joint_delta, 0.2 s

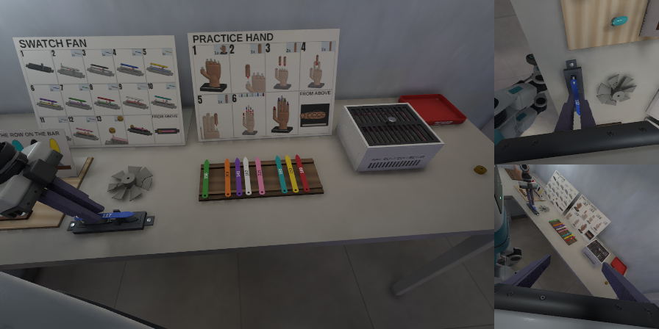R joints 78 120 -39 116 -34 80 -56, 300 -362 423, 54 55 -64, 83 -47 29, 128. L joints 74 106 -94 115 109 -60 -69, 302 422 52, 14 -37 -92, 93 37 0, 12. Torso joints 351. Base. Head 17 49. Camera 145 23 517, 63 19 -75, 29 -96 0

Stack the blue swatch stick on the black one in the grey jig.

L498498496498499507498497 B500500500
